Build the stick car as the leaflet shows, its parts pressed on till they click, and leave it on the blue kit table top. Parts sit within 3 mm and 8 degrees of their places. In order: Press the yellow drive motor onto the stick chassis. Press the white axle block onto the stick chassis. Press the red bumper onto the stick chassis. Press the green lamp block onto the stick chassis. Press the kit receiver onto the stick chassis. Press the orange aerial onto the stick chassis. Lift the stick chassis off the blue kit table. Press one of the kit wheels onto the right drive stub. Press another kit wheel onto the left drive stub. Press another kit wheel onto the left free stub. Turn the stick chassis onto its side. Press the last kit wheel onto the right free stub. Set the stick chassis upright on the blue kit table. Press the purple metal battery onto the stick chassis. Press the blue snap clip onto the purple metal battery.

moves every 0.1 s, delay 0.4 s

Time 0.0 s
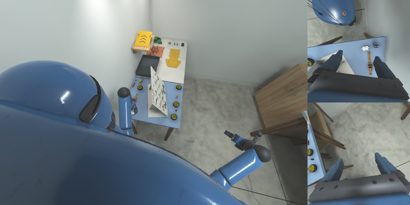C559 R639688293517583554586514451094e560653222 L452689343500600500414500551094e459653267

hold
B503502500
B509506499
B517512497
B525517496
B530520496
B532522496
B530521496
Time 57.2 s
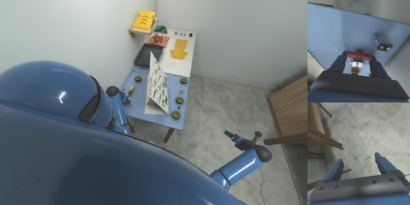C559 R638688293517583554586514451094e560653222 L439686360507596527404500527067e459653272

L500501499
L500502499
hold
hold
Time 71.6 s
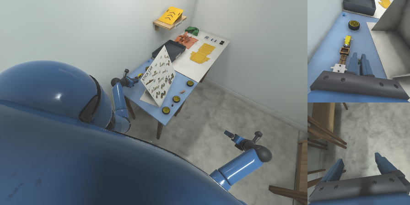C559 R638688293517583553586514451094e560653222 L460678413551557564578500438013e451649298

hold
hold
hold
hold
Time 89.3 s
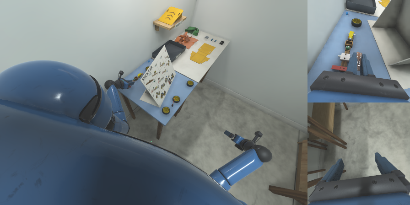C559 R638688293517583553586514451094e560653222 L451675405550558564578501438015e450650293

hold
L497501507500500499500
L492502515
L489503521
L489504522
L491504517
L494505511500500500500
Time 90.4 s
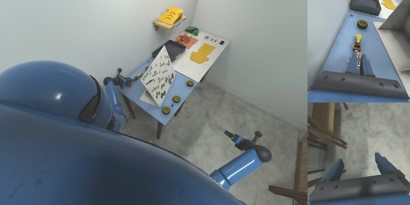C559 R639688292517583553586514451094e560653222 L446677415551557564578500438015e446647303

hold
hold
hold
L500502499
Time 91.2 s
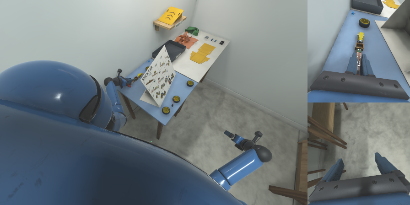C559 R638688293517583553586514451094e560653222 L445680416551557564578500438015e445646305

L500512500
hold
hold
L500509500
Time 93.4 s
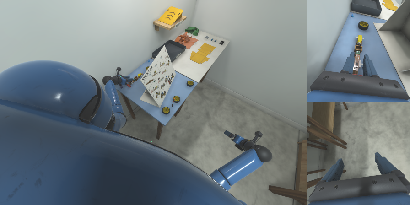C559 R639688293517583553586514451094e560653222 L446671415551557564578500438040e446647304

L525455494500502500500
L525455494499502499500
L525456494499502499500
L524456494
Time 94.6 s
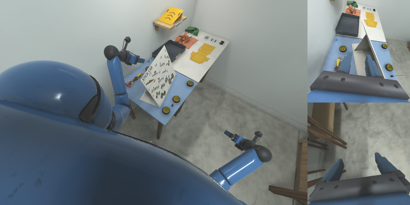C559 R639688293517583553586514451094e560653222 L478616406555559559574498432041e453641318

L538517470499503500500
L535521469499503500500
L530525469499503500500
L526530469500504500500
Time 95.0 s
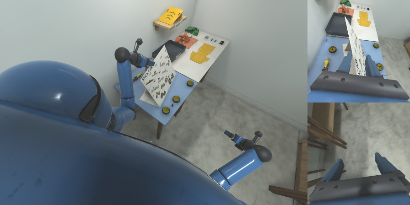C559 R638688293517583553586514451094e560653222 L496616394557560557571498430041e460644312

L524533469500504500500
L523534469499503501500
L522535469499503501500
L522535469499504501500
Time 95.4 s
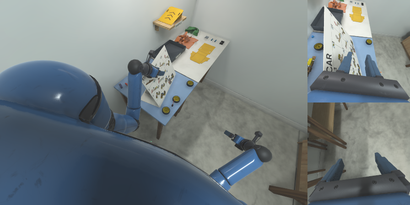C559 R638688293517583553586514451094e560653222 L511625381559561553569497427041e465649298

L521536469500505501500
L519538471500506502500
L517541476500506502500
L516543483500506501500
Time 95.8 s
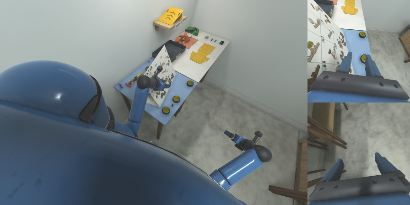C559 R638688293517583553586514451094e560653222 L522640367561562550565498424041e462653280

L512539491500505501500
L509534497
L506524500500502500500
L504515500
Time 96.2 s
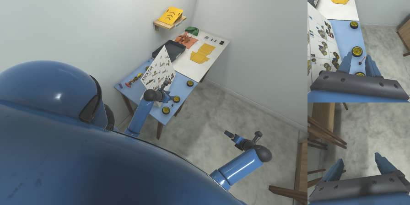C559 R638688293517583554586514451094e560653222 L531657355563564545559499419041e456653267

L502508500
L501504500
L500503500
hold
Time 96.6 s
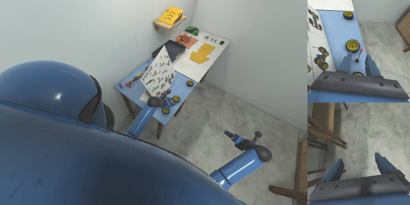C559 R638688293517583553586514451094e560653222 L536673353564564541554500416041e454653264

hold
hold
hold
L500500500
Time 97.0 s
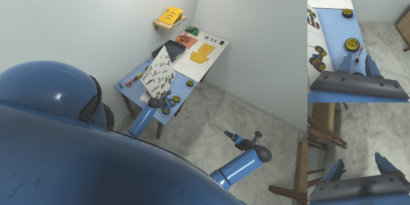C559 R638688293517583554586514451094e560653222 L536675353565564541554500416041e454653264

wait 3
L502506501
L504512503
L504514503500501500500
L503514503
L502512502
L502508501
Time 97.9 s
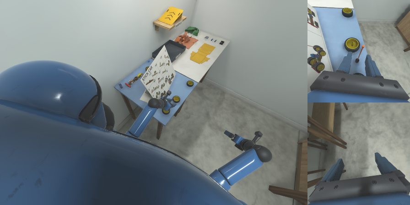C559 R638688293517583554586514451094e560653222 L537678354564564541554500416041e454653265

L501505500
L500504500
L500502500
hold
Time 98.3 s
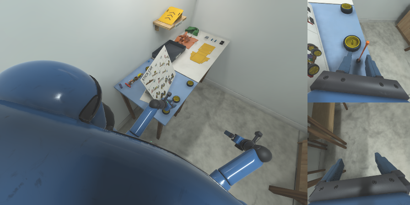C559 R638688293517583553586514451094e560653222 L538683355565564541553500415041e454653265

L500500500500500500460
hold
hold
hold
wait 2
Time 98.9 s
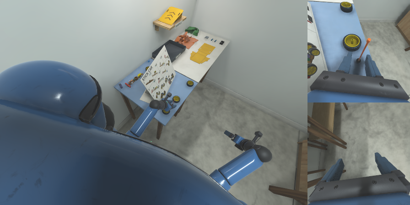C559 R638688293517583553586514451094e560653222 L539684355565564541553500415041e454653266

hold
hold
hold
hold
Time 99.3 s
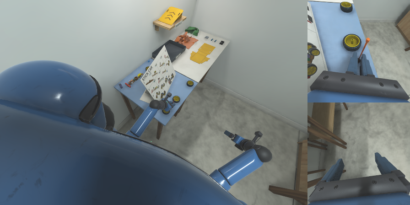C559 R638688293517583554586514451094e560653222 L539684355565564541553500415013e454653266

L499490499
L497480500
L496471507
L495463515500499500500
L494459523501498500500
L493458528
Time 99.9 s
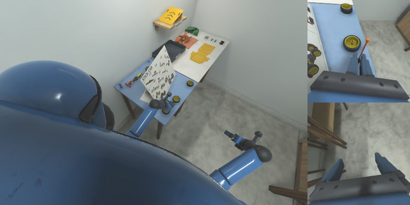C559 R638688293517583553586514451094e560653222 L538681354565564541553500415012e454653265

L494457530501499500500
L494456531501498500500
L493456531501498500500
L493456530501498500500
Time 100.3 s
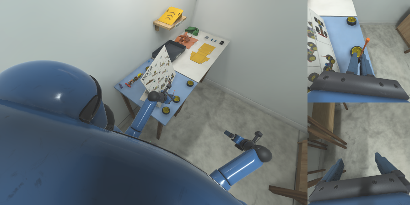C559 R638688293517583554586514451094e560653222 L535663364564564543555501416012e460653274

L493456530501498500500
L493456530501498500500
L493457530
L494457530501498500500
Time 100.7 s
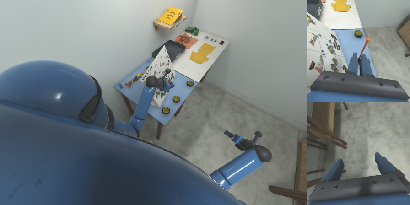C559 R638688293517583554586514451094e560653222 L532646376563563545557502418012e466652286

L493456530502498499500
L493455530502498499500
L493456530
L493456530501498500500
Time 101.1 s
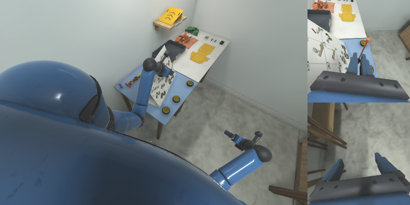C559 R638688293517583554586514451094e560653222 L529626389562562547559503419012e472646305

L493456530501498500500
L493456530501498500500
L490458531501498500500
L485463533502497499500
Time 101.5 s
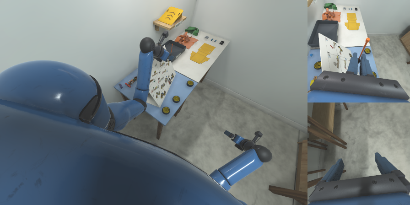C559 R638688293517583554586514451094e560653222 L526607403562561550561504421012e475636324

L476475537501495499500
L468489538501494500500
L463502537501494500500
L461513533500494500500
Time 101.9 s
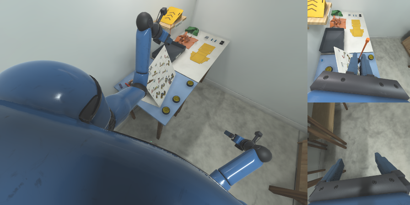C559 R638688293517583554586514451094e560653222 L521586418560560553564505423012e475617343

L465526521500495500500
L471538510500496500500
L476546501499497500500
L480549495499498500500
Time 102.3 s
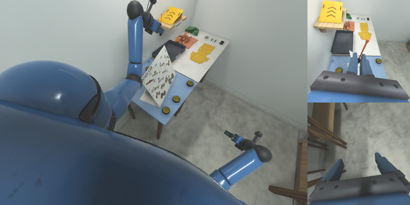C559 R638688293517583554586514451094e560653222 L508585433556560558569505428012e470611348

L482549493499498500500
L481549494
L481550494498499500500
L481550493498499500500
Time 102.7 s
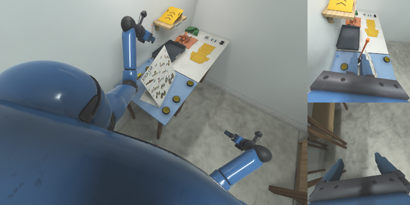C559 R638688293517583553586514451094e560653222 L494605436552561560573504432012e461622341

L482549493499498500500
L482549493499498500500
L482549493
L482549494499499501500
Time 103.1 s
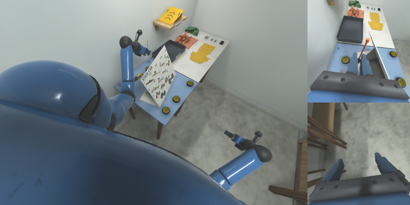C559 R638688293517583553586514451094e560653222 L487625434551562560574502433012e458630333

L481550494498498501500
L481548494498498500500
L484542494
L487536495500499500500
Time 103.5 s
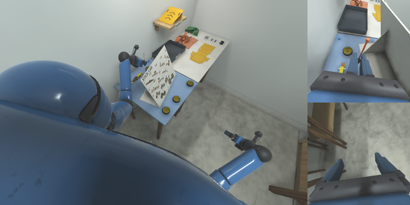C559 R638688293517583554586514451094e560653222 L479647431550563560576502435012e455638322

L490526496499499500500
L493517498
L496509499
L498504499
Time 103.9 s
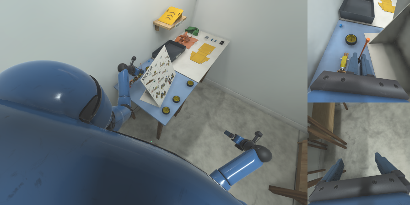C559 R638688293517583553586514451094e560653222 L471669428549564560577500436012e453643315

L499502499
hold
hold
hold
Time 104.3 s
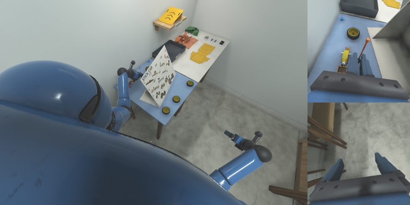C559 R638688293517583553586514451094e560653222 L469674427549564559577500437012e452643314

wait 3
L500501508
L500502518500499500500
L501503524
L501503526
L500503526
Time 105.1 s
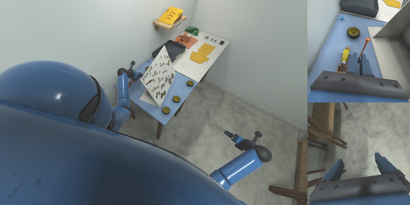C559 R638688293517583553586514451094e560653222 L469674427549564559577500437012e452643314

L500503525
L501504520
L501505513
L500507506
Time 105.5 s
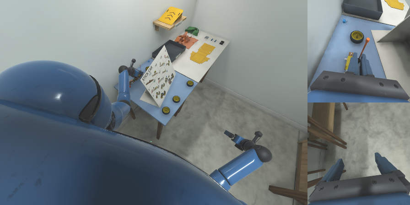C559 R638688293517583553586514451094e560653222 L469676437548564559578499437012e452638323

L499508501
L500507499
L500505500
L500505500
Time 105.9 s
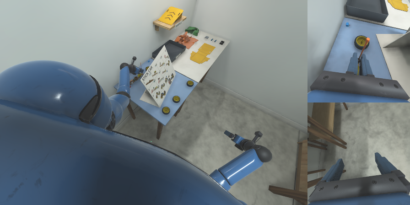C559 R638688293517583553586514451094e560653222 L469678446548564559578500437012e451630332

L500505500
hold
hold
hold
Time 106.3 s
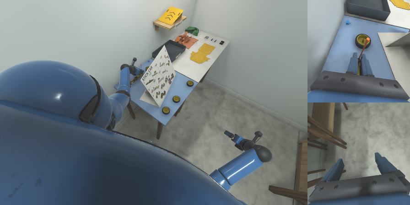C559 R638688293517583554586514451094e560653222 L469681446548564560578500437012e451629333

L500501500
L500504500
L500504500
L499505499
L499506499
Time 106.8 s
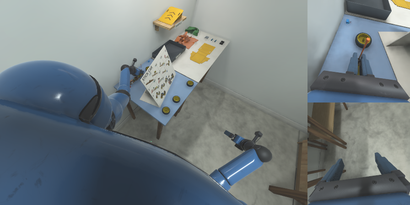C559 R638688293517583553586514451094e560653222 L469682446548564560578500437012e451629334

L500508499
L500510499
L500512499499500501500
hold
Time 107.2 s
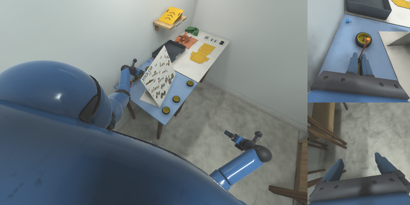C559 R638688293517583554586514451094e560653222 L469683447548564560578500437012e451629334

hold
L500508500
L500506500
L500503500
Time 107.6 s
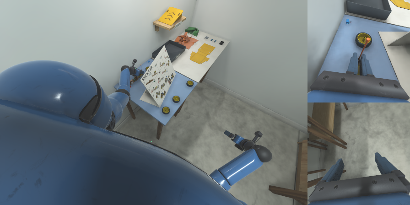C559 R638688293517583554586514451094e560653223 L469684447548563561578500437012e451628335

L500501499499500500513
L500500499
hold
hold
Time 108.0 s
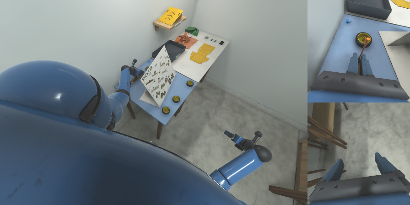C559 R638688293517583554586514451094e560653222 L469683447548564560578500438012e451628335

hold
hold
hold
hold
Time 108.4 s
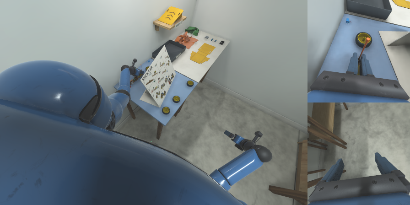C559 R638688293517583553586514451094e560653222 L469683446548564560578500438013e451629334

L499491499
L498481498501501501535
L497472496502505506500
L497464495504511511500
L497457494506518516500
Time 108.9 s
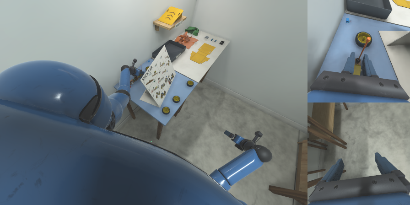C559 R638688293517583553586514451094e560653222 L469683446548564560578500437025e451629334

L496456494508524521500
L496467494508530522500
L498482493508535520500
L498491494508538518500
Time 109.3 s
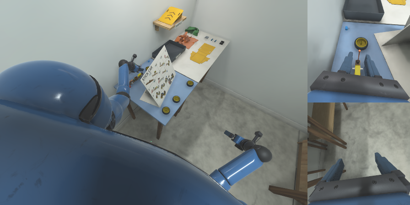C559 R638688293517583554586514451094e560653222 L468669444547567557569512429044e451631331

L497496494507538518500
L497498494507537518500
L497499493507538517500
L497499493507538518500
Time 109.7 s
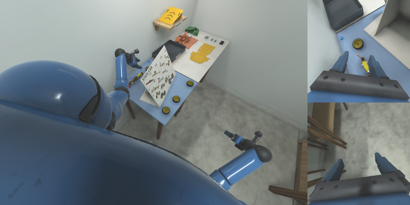C559 R638688293517583554586514451094e560653222 L466657441548576544522538410060e450626337

L496499494507538518500
L496500494506538517500
L495501494506538517500
L494501495507538517500
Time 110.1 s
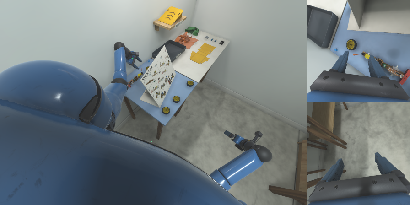C559 R638688293517583553586514451094e560653222 L465657439546585525459545421060e449616345

L494501496507538517500
L493502495507538517500
L493505494506538517500
L490517491503535514500
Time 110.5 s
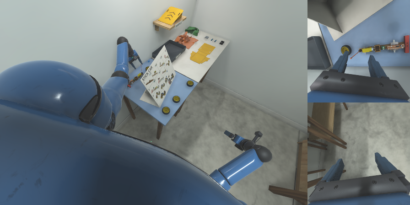C559 R638688293517583553586514451094e560653222 L463657436529595510410531471060e452607351

L488528488500532511500
L488532487498527508500
L489529488498521506500
L491521491498515504500
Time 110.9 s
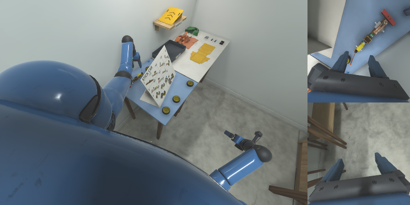C559 R638688293517583553586514451094e560653222 L460659434512599507403510521060e455608351

L495514494498509503500
L497507497499505502500
L499504498500503501500
hold
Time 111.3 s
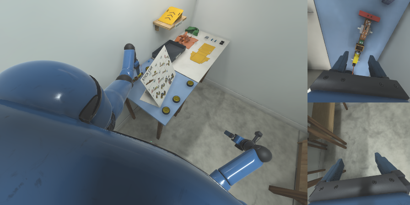C559 R639688293517583553586514451094e560653222 L455672428502600502417501556060e456613348

L500501499
L500500500500500500500
hold
hold
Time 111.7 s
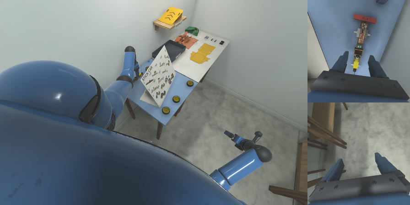C559 R638688293517583553586514451094e560653222 L454676427500600500422499562060e456614347

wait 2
L500507499
L500514499
L500517500
L500517501500501500500
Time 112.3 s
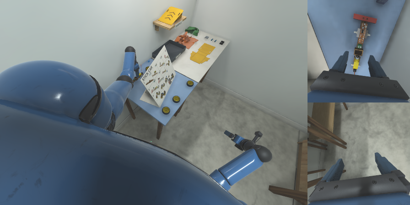C559 R638688293517583553586514451094e560653222 L454676427500600500422499562060e456614347

L501516500
L501513500
L500509500
L500507500
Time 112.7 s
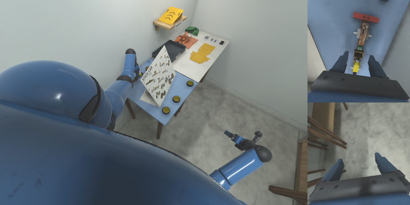C559 R638688293517583554586514451094e560653222 L454681427500600500422500562060e456613348

L500506500
L500504500
hold
hold
